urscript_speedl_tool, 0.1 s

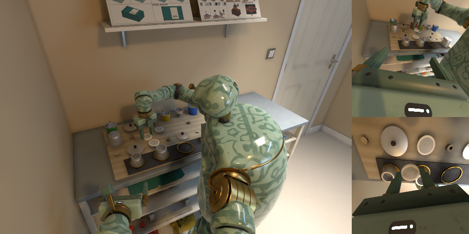R -150 639 836, 1 100 -1, 74 0 67, 47. L -159 547 430, -7 32 95, 100 -2 8, 110. Base. Camera 1637, 0 53 85, 100 0 0

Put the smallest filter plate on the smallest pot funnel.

speedl(in_tool([-0.064, -0.203, 0.012, 0.00, 0.00, 0.00]), a=5) # right
rq_move(169) # right
speedl(in_tool([0.000, 0.000, 0.000, 0.00, 0.00, 0.00]), a=5) # left
rq_move(0) # left
set_base([0.000, 0.000, 0.00])
